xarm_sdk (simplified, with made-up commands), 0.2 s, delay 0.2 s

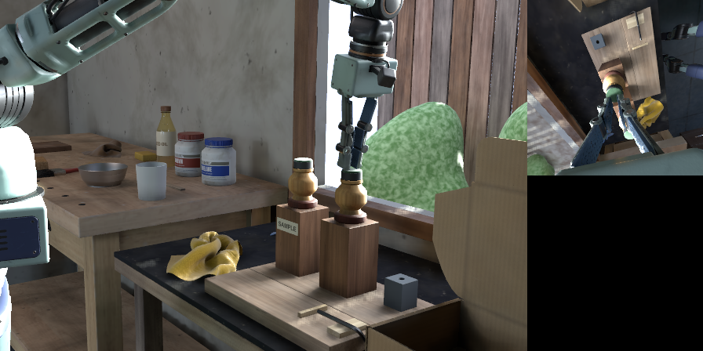R 631 8 1075, -2 20 -98, -99 -16 -2, 13. Base. Camera 37 -978 1260, 39 90 -19, 92 -39 1
arm.set_servo_cartesian([631.2, 8.2, 1074.9, -179.1, 11.7, -80.5])
arm.set_gripper_position(83)
base.move(0.0, 0.0, 0.0)

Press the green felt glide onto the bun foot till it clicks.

arm.set_servo_cartesian([628.6, 7.1, 1073.9, -179.8, 11.5, -80.6])
arm.set_gripper_position(305)
